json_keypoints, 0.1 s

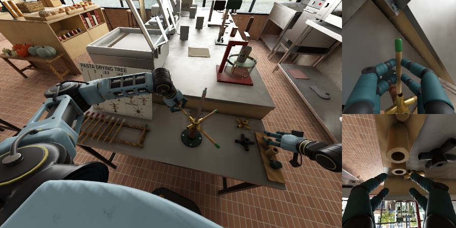R 556 -334 869, 65 23 -72, -34 94 0, 45, tips 18 -31 131, 19 31 131, -19 30 131, -19 -30 131. L 518 144 937, 40 -19 -90, 70 -57 43, 5, tips 19 10 131, 19 -11 131, -19 -11 131, -19 10 131. Base. Camera 125 27 1372, 58 24 -78, 37 -93 0
{"right": {"points": [477.5, -362.1, 955.1, 566.9, -364.8, 868.6, 545.0, -303.2, 868.8], "thumb": [18.3, -30.8, 131.2], "index": [18.6, 30.8, 130.9], "middle": [-18.6, 30.4, 130.8], "ring": [-18.6, -30.0, 131.0]}, "left": {"points": [469.2, 166.1, 1044.4, 526.3, 136.5, 942.3, 508.9, 150.6, 931.5], "thumb": [18.8, 9.6, 130.8], "index": [18.6, -11.5, 131.2], "middle": [-18.6, -11.0, 130.7], "ring": [-18.6, 10.4, 130.6]}, "base": [0.0, 0.0, 0.000]}

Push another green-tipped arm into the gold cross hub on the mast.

{"right": {"points": [477.3, -362.0, 955.1, 566.7, -364.5, 868.7, 544.8, -303.1, 868.9], "thumb": [18.3, -31.1, 130.8], "index": [18.6, 30.9, 131.3], "middle": [-18.6, 30.6, 130.8], "ring": [-18.6, -30.0, 130.7]}, "left": {"points": [466.1, 153.6, 1038.8, 524.0, 125.7, 937.0, 510.0, 136.8, 928.0], "thumb": [18.7, -12.3, 118.4], "index": [18.6, 20.8, 110.5], "middle": [-18.6, 20.2, 111.0], "ring": [-18.6, -19.7, 111.2]}, "base": [0.1, 0.0, 0.000]}
